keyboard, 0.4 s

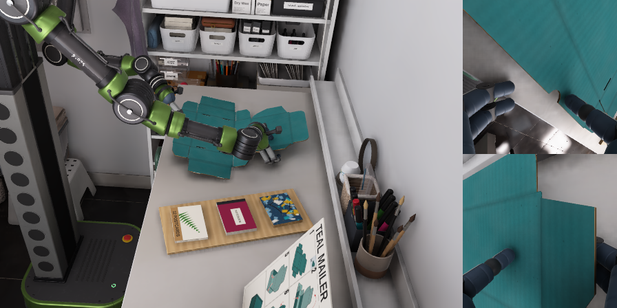R 186 892 1259, 54 70 46, 17 44 -88, 60, tips 0 -39 138, 12 38 139, -12 38 139. L -166 894 1372, 30 89 -34, 60 -45 -66, 60, tips 0 39 138, 12 -38 138, -12 -38 139. Base. Camera 923, 3 59 81, 100 -5 0

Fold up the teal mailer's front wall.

R> s1 L> d12
